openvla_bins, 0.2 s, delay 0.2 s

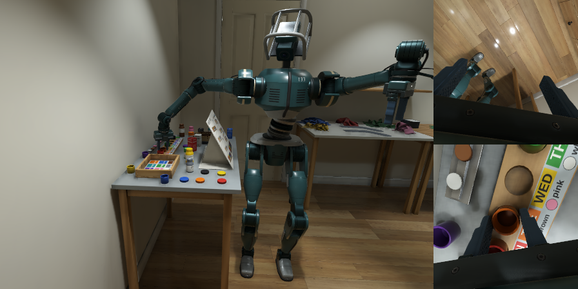R -341 24 1518, -15 85 50, 89 -11 45, 42. L 587 -85 790, -1 96 29, -76 18 -62, 110. Base. Camera 1299, 2 -96 -29

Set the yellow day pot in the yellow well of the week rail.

127 117 122 128 128 128 115 128 128 128 128 128 128 255 128 128 128
